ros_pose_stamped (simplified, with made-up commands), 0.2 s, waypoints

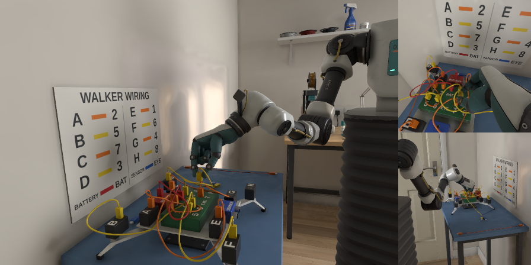R 644 -363 134, 54 11 -83, 27 -96 5, 1, tips 15 35 124, 16 58 126, 7 45 64, -10 43 57, -22 41 52. Base. Camera 1060 4 324, -74 -65 -16, -66 75 -4
pose: {position: {x: 0.6441, y: -0.3632, z: 0.1344}, orientation: {x: -0.947, y: -0.138, z: -0.290, w: 0.018}}
gripper: {position: 0.0014}
thumb: {thumb_x: 0.0150, thumb_y: 0.0350, thumb_z: 0.1243}
index: {index_x: 0.0158, index_y: 0.0581, index_z: 0.1264}
middle: {middle_x: 0.0068, middle_y: 0.0446, middle_z: 0.0640}
ring: {ring_x: -0.0100, ring_y: 0.0428, ring_z: 0.0571}
little: {little_x: -0.0220, little_y: 0.0413, little_z: 0.0520}
base: {forward: 0.0000, left: 0.0000, turn_left: 0.000}

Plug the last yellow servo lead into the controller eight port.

pose: {position: {x: 0.6423, y: -0.3638, z: 0.1265}, orientation: {x: -0.947, y: -0.136, z: -0.291, w: 0.019}}
gripper: {position: 0.0000}
thumb: {thumb_x: 0.0160, thumb_y: 0.0432, thumb_z: 0.1222}
index: {index_x: 0.0166, index_y: 0.0495, index_z: 0.1235}
middle: {middle_x: 0.0068, middle_y: 0.0446, middle_z: 0.0632}
ring: {ring_x: -0.0100, ring_y: 0.0429, ring_z: 0.0563}
little: {little_x: -0.0217, little_y: 0.0413, little_z: 0.0521}
base: {forward: -0.0001, left: 0.0000, turn_left: 0.000}
